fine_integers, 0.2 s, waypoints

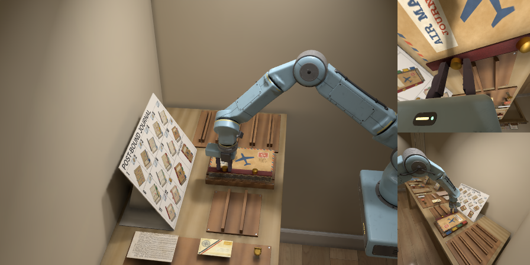R 641 -60 67, 0 1 -100, -99 11 0, 30. Base. Camera 455 1249 1240, 17 -78 -61, -98 -17 -5
64062,-6020,6674,-20914,23347,158,2999,0,0,0

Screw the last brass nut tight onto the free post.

64158,-6571,6674,-25713,17935,47,2998,-1,-58,0
